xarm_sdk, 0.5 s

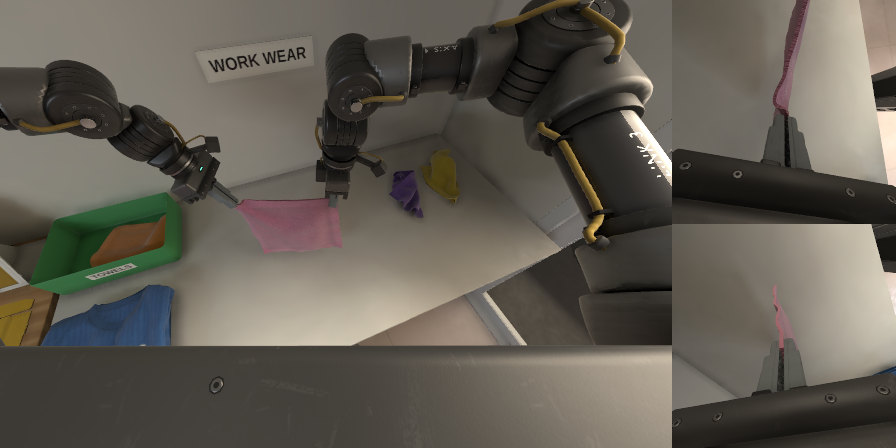R 480 7 317, 0 10 -99, -100 0 0, 3. L 479 260 315, 0 -42 -91, -100 0 0, 2. Base. Head 0 56. Camera 121 0 746, 56 0 -83, 0 -100 0
right.set_servo_cartesian([480.2, 7.2, 317.2, -180.0, 5.9, -90.1])
right.set_gripper_position(24)
left.set_servo_cartesian([479.3, 259.9, 315.3, -179.9, -24.9, -90.3])
left.set_gripper_position(18)
base.move(0.0, 0.0, 0.0)
head.move(-0.1, 56.0)

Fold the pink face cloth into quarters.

right.set_servo_cartesian([480.3, 7.3, 317.2, -180.0, 5.9, -90.0])
right.set_gripper_position(32)
left.set_servo_cartesian([479.3, 259.7, 315.2, -179.9, -24.9, -90.4])
